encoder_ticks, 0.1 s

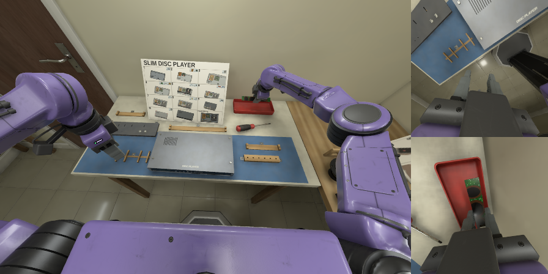R joints 101 25 59 51 -61 -63 -45, 746 -257 81, 42 -2 -91, 90 -3 42, 25. L joints 151 86 54 138 -21 -131 54, 321 292 213, 0 0 -100, -73 -69 0, 40. Torso joints 665. Base. Head 2 55. Camera 122 3 590, 57 2 -82, 4 -100 0
3193,2330,2723,2630,1359,1331,1538,25,3771,3029,2662,3618,1813,559,2665,40,665,0,0,2048,2073,2678

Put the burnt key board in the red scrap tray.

3150,2330,2728,2628,1321,1373,1534,21,3771,3029,2662,3618,1812,559,2664,40,665,0,0,2048,2073,2678
